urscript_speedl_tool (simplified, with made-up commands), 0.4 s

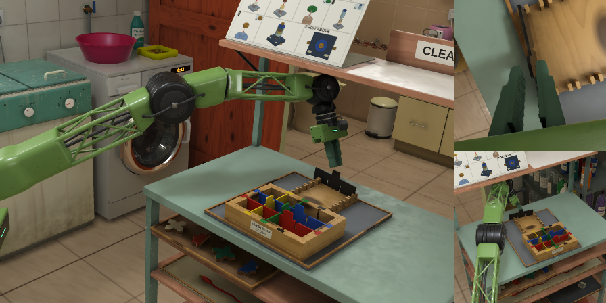R 380 681 1522, 28 90 -34, -78 0 -63, 15. Base. Camera 767, 3 39 92, 100 -7 0

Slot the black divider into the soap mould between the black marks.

speedl(in_tool([-0.003, -0.003, 0.005, 0.00, 0.00, 0.00]), a=5)
rq_move(218)
set_base([0.000, 0.000, 0.000])
